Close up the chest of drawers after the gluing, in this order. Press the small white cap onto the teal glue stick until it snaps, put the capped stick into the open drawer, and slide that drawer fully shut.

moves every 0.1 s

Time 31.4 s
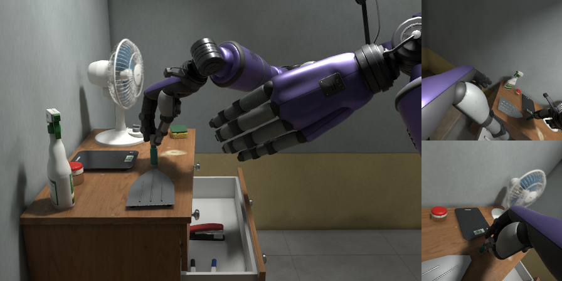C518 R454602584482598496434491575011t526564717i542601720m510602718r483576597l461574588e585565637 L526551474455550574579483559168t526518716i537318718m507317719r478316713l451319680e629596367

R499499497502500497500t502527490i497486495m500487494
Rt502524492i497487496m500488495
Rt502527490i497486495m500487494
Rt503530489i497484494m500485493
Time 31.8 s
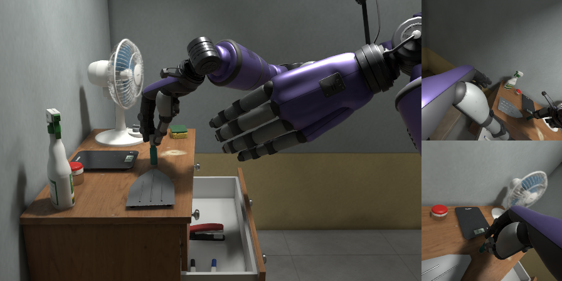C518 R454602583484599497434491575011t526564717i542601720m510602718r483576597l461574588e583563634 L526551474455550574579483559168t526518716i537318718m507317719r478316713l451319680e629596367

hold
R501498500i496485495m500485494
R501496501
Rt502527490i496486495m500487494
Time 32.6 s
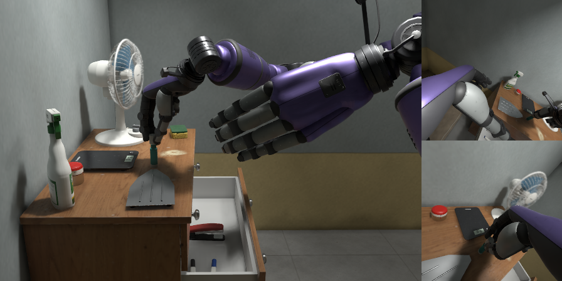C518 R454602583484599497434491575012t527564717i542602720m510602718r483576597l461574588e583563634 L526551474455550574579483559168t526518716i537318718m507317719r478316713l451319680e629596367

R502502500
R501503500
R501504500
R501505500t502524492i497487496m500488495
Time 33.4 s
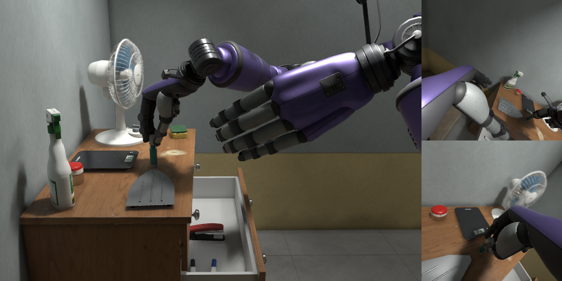C518 R454603583483598498434490575011t527564717i543601720m510602718r483576597l461574588e584564634 L527551474455550574579483559168t526518716i537318718m507317719r478316713l451319680e629596367

R502515500500500499500t503530489i496484494m500487494
R501500501500500500500 L500500500
R501500500
R500501500499500499500
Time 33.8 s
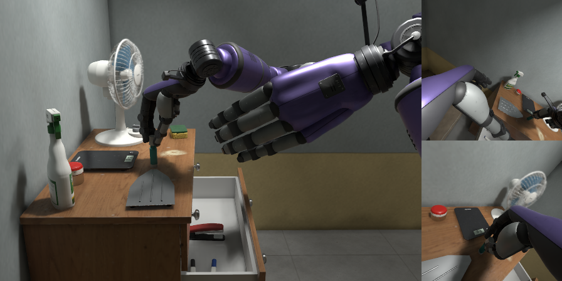C518 R454604584483598498434490575011t527564717i543601719m511602718r483576597l461574588e584565635 L526552474455550574579483559168t526518716i537318718m507317719r478316713l451319680e629596366

hold
hold
hold
R501500499500500497500t503528490i496485495m499487495
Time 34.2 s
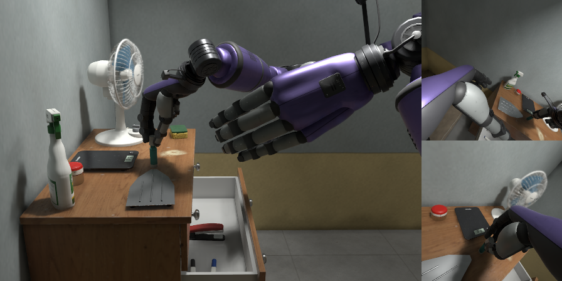C518 R454603584483599498434491575011t527564717i543601719m511602718r483576597l461574588e584564634 L526551474455550574579483559168t526518716i537318718m507317719r478316713l451319680e629596366

R501499499500500495500t502521493i496488496m500490497
R501497499500500495500t502522493
R501497500501500496500t502525491i496485495m500488495
R501499500t502524492i496486495m500489495
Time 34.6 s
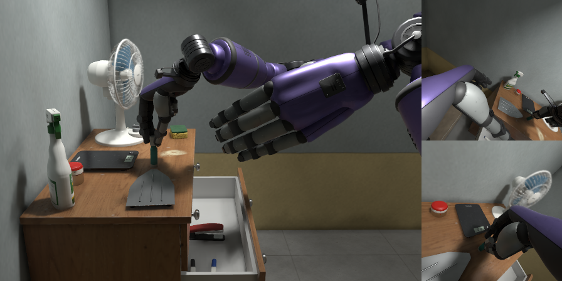C518 R454603583491600498434495575012t526564717i543601720m511602719r483576597l461574588e582561630 L526551474455550574579483559168t526518716i537318718m507317719r478316713l451319680e629596367

Rt502521493i497487496m500490496
hold
hold
hold
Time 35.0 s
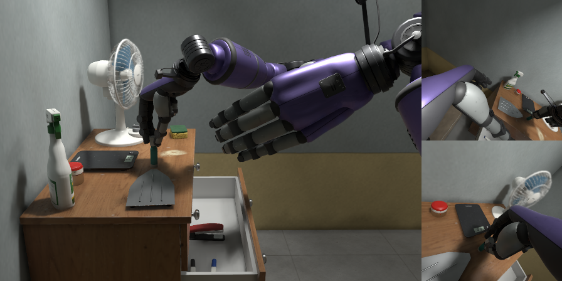C518 R454603583490600498434495575012t527564717i543601720m511602719r483576597l461574588e582561630 L526551474455550574579483559168t526518716i537318718m507317719r478316713l451319680e629596367

R501501500
R501504500
R501505500
R501505500
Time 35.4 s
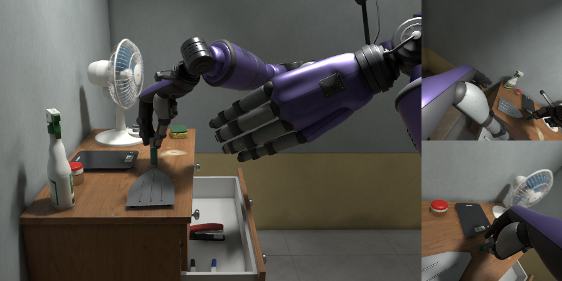C518 R454605583490600498434495575012t527564717i543601720m511602719r483576597l461574588e582561630 L526551474455550574579483559168t526518716i537318718m507317719r478316713l451319680e629596366

R502504500
R502505500
R502506500t502522492
R502508500t503525492i496486495m499488495
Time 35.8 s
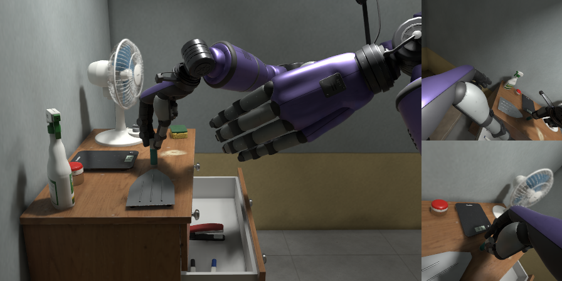C518 R454606583490599498434494575011t527564717i543601720m511602719r483576597l461574588e583562630 L527551474455550574579483559168t526518716i537318718m507317719r478316713l451319680e629596366

R502510500t503528490i496484494m499486494
R502512500t503530490i496483494
R502514500
R502515500t503530489
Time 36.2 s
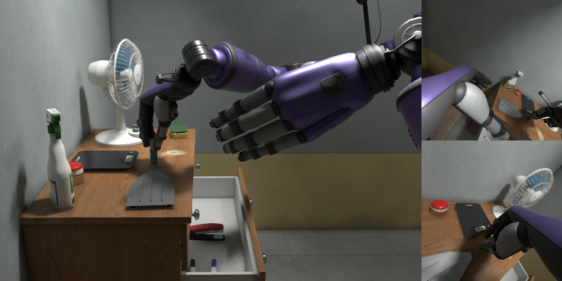C518 R454606583489599499434494575011t526565717i543600720m510602718r483576597l461574588e583563630 L527551474455550574579483559168t526518716i537318718m507317719r478316713l451319680e629596366

R501500501500500500500 L500500500
hold
hold
R502501500
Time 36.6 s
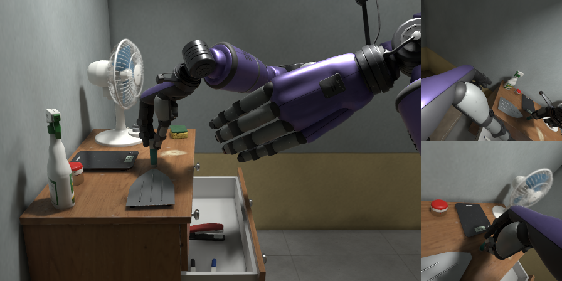C518 R454606583489599499434494575011t526565717i543601720m510602719r483576597l461574588e583563630 L527551474455550574579483559168t526518716i537318718m507317719r478316713l451319680e629596366

hold
hold
R502500500499500499500
R503493500
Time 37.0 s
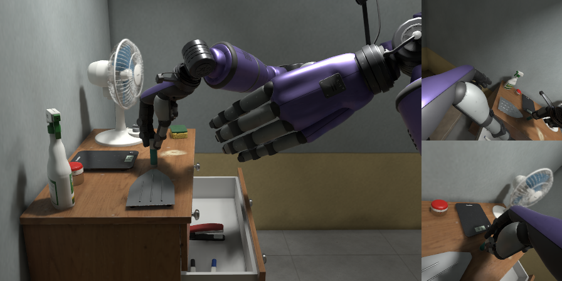C518 R454606583490599498434495575011t526565717i543601720m510602719r483576597l461574588e583563630 L526551474455550574579483559168t526518716i537318718m507317719r478316713l451319680e629596366

R505485500500500499500
R505479500t503526491i495485495m500488495
R504480500t502523492i496487495m500489495
R503489500t502522493m500490496
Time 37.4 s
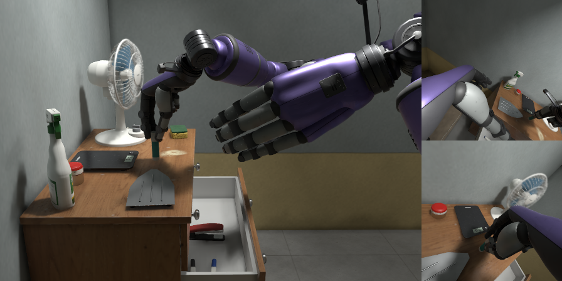C518 R456599583490599498434494575011t526564717i543601720m510602719r483576597l461574588e582561631 L527551474455550574579483559168t526518716i537318718m507317719r478316713l451319680e629596366

Rt502523492m500489496
Rt503527491i496485495m500488495
Rt502521493i497488496m500490496
hold
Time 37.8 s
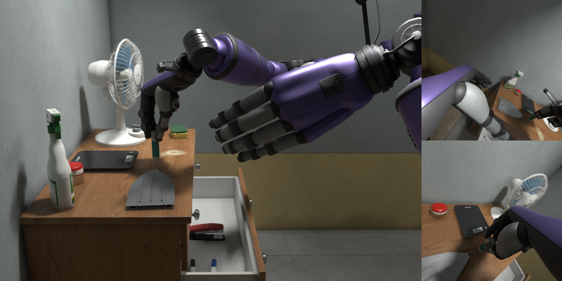C518 R456599583490600498434495575011t526564717i543601720m510603719r483576597l461574588e582560630 L526551474455550574579483559168t526518716i537318718m507317719r478316713l451319680e629596366

hold
R512498509500499500500
R524497518500498500500
R534497527499496500500t502523492i496486495m500489495e512514536
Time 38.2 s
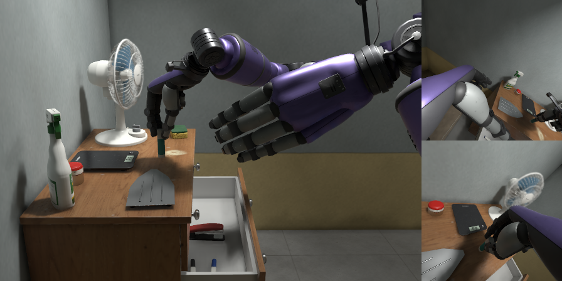C518 R462598588489599499432493573011t526564717i543601720m510603719r483576597l461574588e584563636 L526551474455550575579483559168t526518716i537318718m507317719r478316713l451319680e629596366

R539498532499496499500t503527490i496484494m500487494e516514542
R542498534499496498500t503529489i496483494m500486494e518513541
R542498534499496496500e519512538
R542497534500495496500e519509536
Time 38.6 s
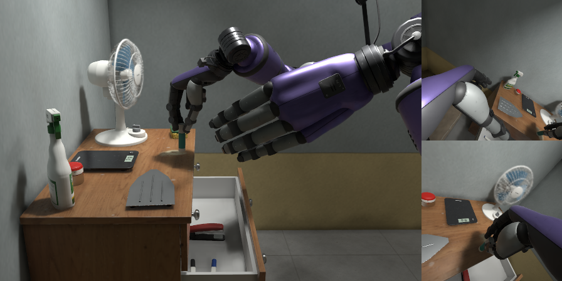C518 R480597602487599497428492569011t526565717i543601720m510602719r483576597l461574588e594571659 L526551474455550575579483559168t526518716i537318718m507317719r478316713l451319680e629596366

R542497534500496496500e520507535
R543497534500496496500e521505534
R543498534500496495500e523504533
R542502534500495495500e526504533
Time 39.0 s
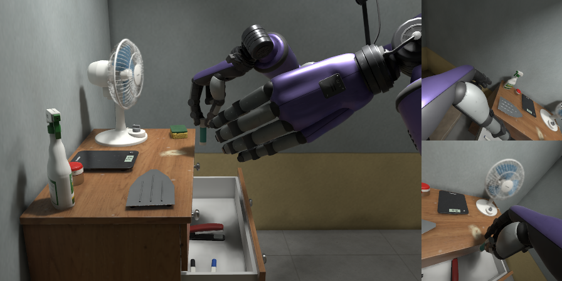C518 R498596616487599496423493563011t526565717i543601720m510602719r483576597l461574588e607574679 L526551474455550574579483559168t526518716i537318718m507317719r478316713l451319680e629596366

R540508533500495496500e529505533
R534523528500496496500e529509528
R526537522501497497500e527512521
R515547513e521516510
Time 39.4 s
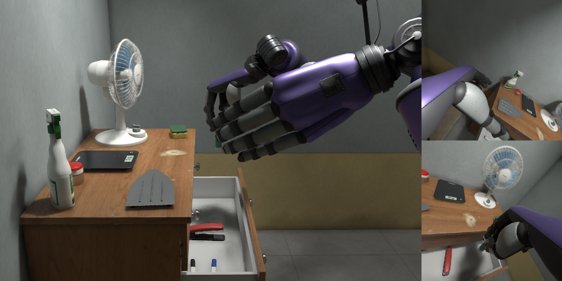C518 R510608627489599496419493558011t526565717i543601720m510602719r483576597l461574588e623578695 L526551474455550574579483559168t526518716i537318718m507317719r478316713l451319680e629596366

R507551506500499497500e514518500
R502553502e510519495 L501499500
R500553500e508520493
R500553500500500500500e508520492
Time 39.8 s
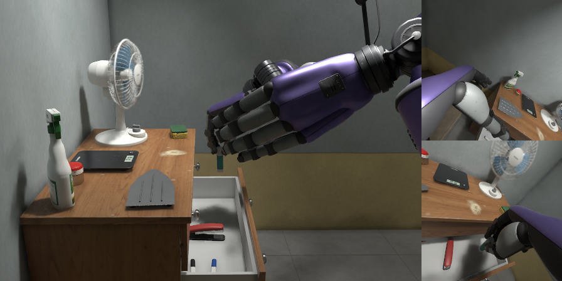C518 R511631627492600496418496558011t526565717i543601720m510602719r483576597l461574588e631584696 L526552474455550574579483559168t526518716i537318718m507317719r478316713l451319680e629596366

R500552499500499501500e509520492
R500552499e509520492
R499552500500499502500e508520490
R499552500e507520489
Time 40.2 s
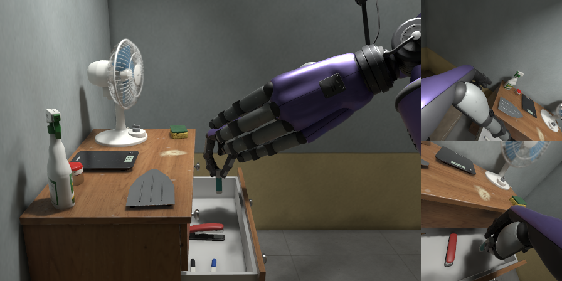C518 R510654627493600496417496556011t526565717i543601720m510602719r483576597l461574588e636592695 L526551474455550574579483559168t526518716i537318718m507317719r478316713l451319680e629596366

R500550500e506519488
R501545500500499502500e505518488
R501538499e503515489
R500531500
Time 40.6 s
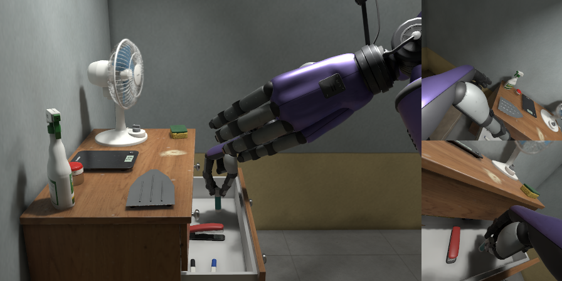C518 R509672627493600496417496555011t526565717i543601720m510602719r483576597l461574588e639597693 L526551474455550574579483559168t526518716i537318718m507317719r478316713l451319680e629596366

R501527500
R502524500
R502521500
R501512499
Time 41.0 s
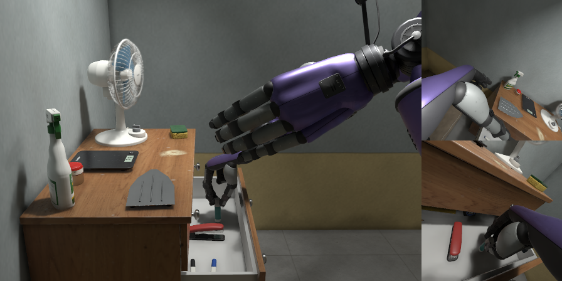C518 R510683628492600496417496555011t526565717i543601720m510602719r483576597l461574588e641601690 L526551474455550574579483559168t526518716i537318718m507317719r478316713l451319680e629596366

R501503499
hold
R501498500t502523492i496486495m500488495
Rt502520494i496488496m500490496
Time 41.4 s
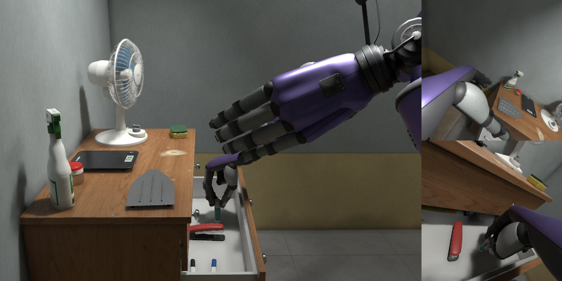C518 R509683627491600496417495555011t526565717i543601720m510603719r483576597l461574588e642602690 L526551474455550574579483559168t526518716i537318718m507317719r478316713l451319680e629596366

R501502500
R501503500i497488496
R501504500
R500504500
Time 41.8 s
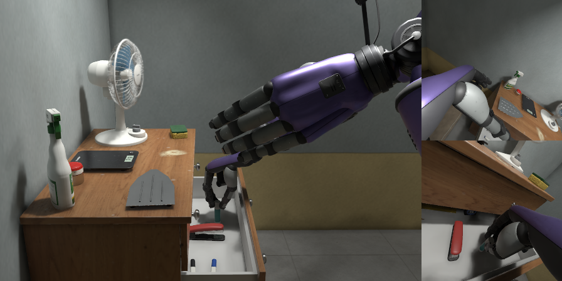C518 R509685627491600496417495555012t526564717i543601720m510602719r483576597l461574588e642603690 L526552474455550574579483559168t526518716i537318718m507317719r478316713l451319680e629596366

R501504500
R501504500
R501507500t502524492i497487495m500488495
R501499500t503528490i496485495m500486494r499500500
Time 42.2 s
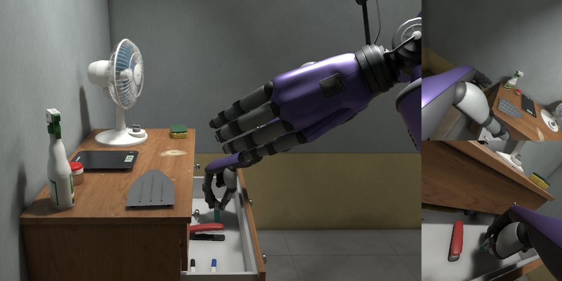C518 R509685627491599496417495555011t526564717i543601720m510602719r483576597l461574588e642603689 L526551474455550574579483559168t526518716i537318718m507317719r478316713l451319680e629596366

R502498501i496485495
hold
hold
hold
R501499500
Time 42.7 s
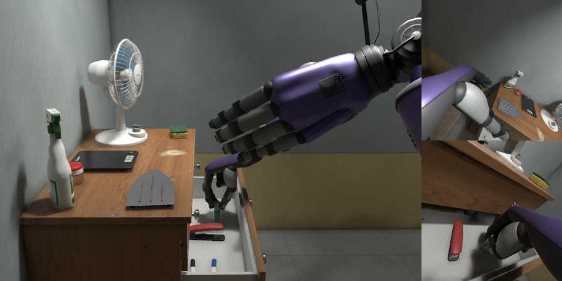C518 R509685627491600496417495555011t526564717i543601720m511602719r482575598l461573589e642603689 L526551474455550574579483559168t526518716i537318718m507317719r478316713l451319680e629596366

Rt502518494i497490497m500491496
Rt500504499i499498499m500498499l500500501
Rt500499500i500501500m500501500l500500501
Rt500498500i500502500m500502500l501500500
Rt500497500i500503500m500503500l501500500
Rt500495500i499506500m500505500r500499501l501499501
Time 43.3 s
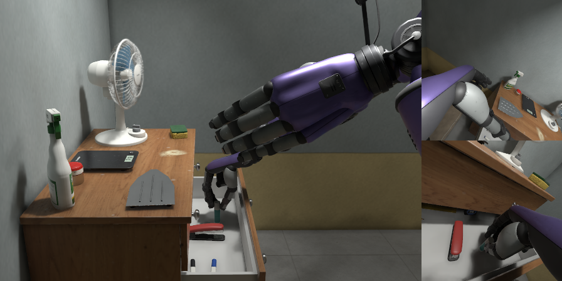C518 R509685627491600496417495555018t526561718i543604720m510605719r482575598l461574589e642603689 L526551474455550574579483559168t526518716i537318718m507317719r478316713l451319680e629596366

Rt500486500i500512499m500514500r501496505l501497505
Rt500489500i499510499m500510500r500498505l502495507
Rt500494500i499505499m500504500r500498511l501499507
Ri499500500r500498509l501499504
